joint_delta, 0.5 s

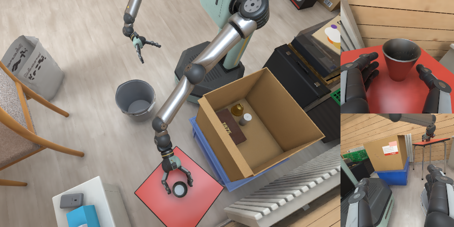R joints 58 46 -103 74 -16 71 130, 447 -112 487, -28 96 -7, 95 27 -13, 126, tips 0 -75 145, 23 74 147, 0 74 147, -23 74 147. L joints 58 6 63 30 46 25 69, 640 698 508, 7 94 -34, 100 -7 0, 86, tips 0 53 145, 23 -50 146, 0 -50 147, -23 -51 147. Torso joints 383. Camera 693 728 1465, -17 -37 -92, -90 43 -1

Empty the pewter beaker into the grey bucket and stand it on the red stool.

L437355394734581404479501t500500500i500500500m500500500r500500500
